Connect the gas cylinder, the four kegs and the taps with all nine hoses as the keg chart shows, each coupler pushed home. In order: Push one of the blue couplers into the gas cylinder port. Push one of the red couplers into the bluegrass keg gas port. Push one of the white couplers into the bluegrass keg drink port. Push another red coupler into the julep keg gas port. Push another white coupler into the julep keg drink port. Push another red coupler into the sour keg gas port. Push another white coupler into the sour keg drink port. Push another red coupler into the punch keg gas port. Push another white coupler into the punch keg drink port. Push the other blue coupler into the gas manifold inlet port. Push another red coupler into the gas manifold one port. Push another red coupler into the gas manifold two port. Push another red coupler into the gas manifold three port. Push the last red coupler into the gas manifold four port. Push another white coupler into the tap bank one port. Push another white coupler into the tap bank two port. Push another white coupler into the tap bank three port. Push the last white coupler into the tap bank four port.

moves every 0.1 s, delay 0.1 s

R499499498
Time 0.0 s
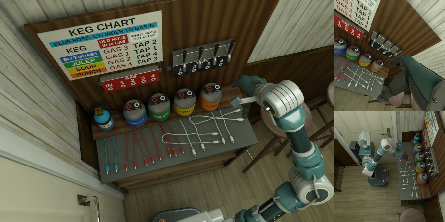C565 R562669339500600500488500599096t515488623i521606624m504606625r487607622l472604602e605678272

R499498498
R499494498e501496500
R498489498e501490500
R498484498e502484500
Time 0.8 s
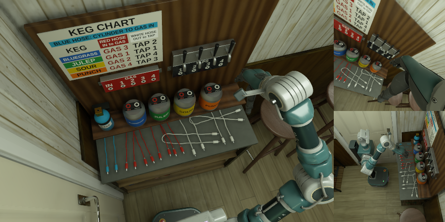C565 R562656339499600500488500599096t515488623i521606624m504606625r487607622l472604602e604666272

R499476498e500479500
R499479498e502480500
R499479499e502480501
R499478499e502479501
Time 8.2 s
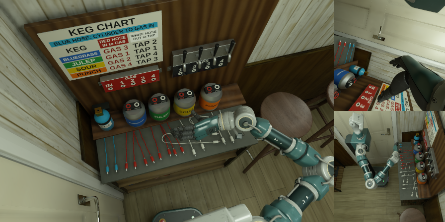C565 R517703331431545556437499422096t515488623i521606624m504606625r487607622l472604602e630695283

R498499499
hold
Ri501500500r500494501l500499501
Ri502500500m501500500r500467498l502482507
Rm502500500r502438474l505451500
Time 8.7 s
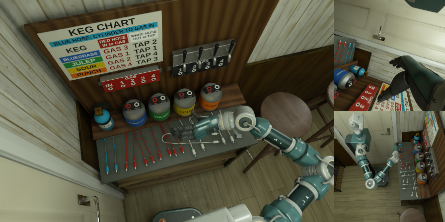C565 R517702331431545556437499422096t515488623i522605624m504606625r487585622l473594607e630695283

Ri502500500r502444453l507437474
Rr503468452l505456454
Rr502493472l503484458
Rr500499490l500499480
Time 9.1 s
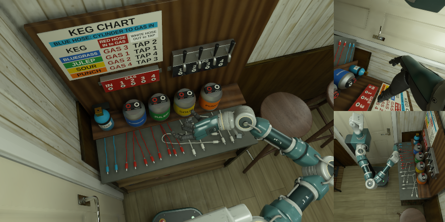C565 R517702331431545556437499422096t515488623i524605624m506606625r490540571l478539563e630695283

Rr500500494l501500494
Rr500501496l500500498 B499501503
B496506514
B490514531
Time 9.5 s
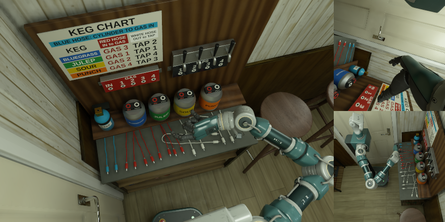C565 R515702331430545555438499422096t515488623i524605624m506606625r490540567l478539560e629695284

B484522549
B479527561
B477530569
B476530571
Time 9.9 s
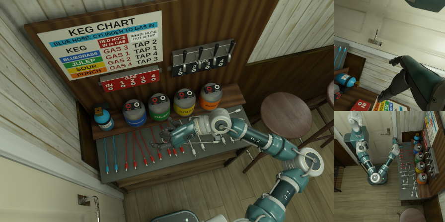C565 R482702316421545541454500411096t515488623i524605624m506606625r490540566l478539560e607695291

B477529568
R502500500 B480526560
B484521548
B489514533
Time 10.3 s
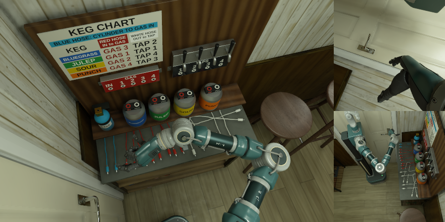C565 R460702301416545529467500406096t515488623i524605624m506606625r490540566l478539560e583695294

B495506516
hold
hold
hold
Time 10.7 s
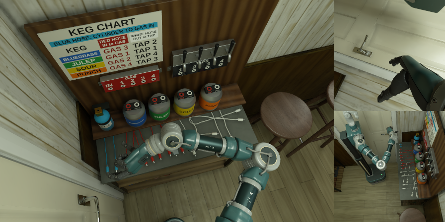C565 R457703299415545527470499405096t515488623i524605624m506606625r490540566l478539560e580695294

hold
hold
hold
hold
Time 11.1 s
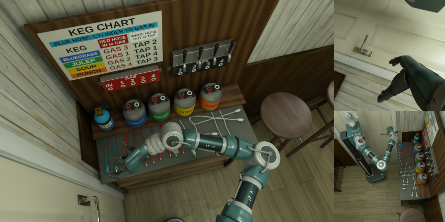C565 R456702298415545527470499405096t515488623i524605624m506606625r490540566l478539560e580695295

hold
R499502498
R499508498e501509499
R499515498e501516499
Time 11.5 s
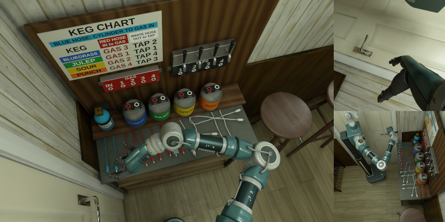C565 R456704298415545527470499405096t515488623i524605624m506606625r490540566l478539560e579696295

R500520498e501520499
R500519498e501519500
R499513498e501515500
R499504498
